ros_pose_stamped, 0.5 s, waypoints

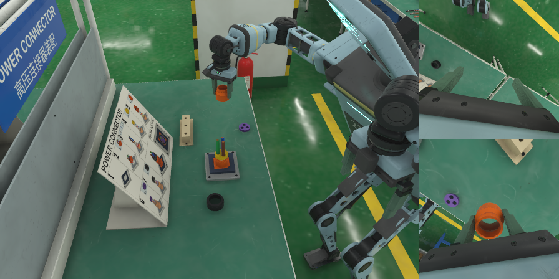R 393 -535 115, 0 2 -100, 59 -81 -2, 57. L 430 256 375, 0 0 -100, 0 100 0, 110. Base. Camera 866 545 898, -26 -70 -66, -92 38 -3
right_pose: {position: {x: 0.3933, y: -0.5350, z: 0.1152}, orientation: {x: -0.951, y: -0.309, z: -0.001, w: 0.010}}
right_gripper: {position: 0.0570}
left_pose: {position: {x: 0.4304, y: 0.2565, z: 0.3745}, orientation: {x: 0.000, y: 1.000, z: 0.000, w: 0.000}}
left_gripper: {position: 0.1100}
base: {forward: 0.0000, left: 0.0000, turn_left: 0.000}

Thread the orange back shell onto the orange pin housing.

right_pose: {position: {x: 0.4509, y: -0.4272, z: 0.1479}, orientation: {x: -0.860, y: -0.510, z: -0.003, w: 0.006}}
right_gripper: {position: 0.0491}
left_pose: {position: {x: 0.4305, y: 0.2565, z: 0.3744}, orientation: {x: 0.000, y: 1.000, z: -0.001, w: 0.000}}
base: {forward: 0.0002, left: -0.0001, turn_left: 0.000}
